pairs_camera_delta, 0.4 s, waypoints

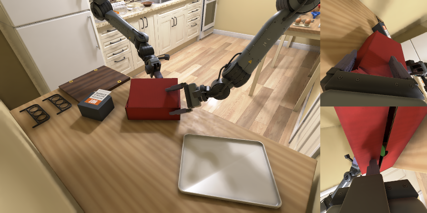R 8 -117 864, 39 83 -39, -11 46 88, 0. L 46 -22 764, -90 22 37, -16 -97 19, 94. Base. Camera 1430, -6 -76 -64

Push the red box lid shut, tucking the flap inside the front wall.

R: position x=+0 y=+2 z=+8 rotation rx=-0.1 ry=+0.1 rz=+0.0 | L: position x=+3 y=+1 z=+7 rotation rx=-4.6 ry=+0.8 rz=-0.5 | base forward=+0 left=+0 turn_left=+0.0
